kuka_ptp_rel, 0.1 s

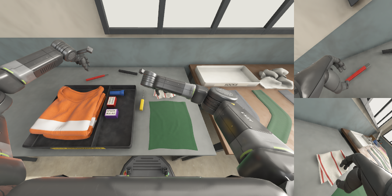R joints 70 15 -80 87 30 -115 116, 525 -99 54, 5 -7 -100, 56 -82 9, 40, tips 15 19 124, 25 74 126, 5 75 126, -10 40 65, -21 39 59. L joints 90 51 -91 71 55 -54 52, 667 412 152, 14 4 -99, -93 -33 -14, 34, tips 15 -22 124, 24 -71 125, 6 -71 125, -10 -41 66, -22 -39 59. Torso joints 279. Base. Head 0 50. Camera 95 2 561, 60 0 -80, 0 -100 0

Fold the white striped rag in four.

R: PTP_REL {A1 1.17, A2 -0.48, A3 -1.80, A4 -1.36, A5 2.67, A6 0.06, A7 3.11}
R: GRIP(41.2)
L: PTP_REL {A1 0.05, A2 0.02, A3 0.02, A4 0.05, A5 0.01, A6 -0.05, A7 -0.01}
L: GRIP(34.3)
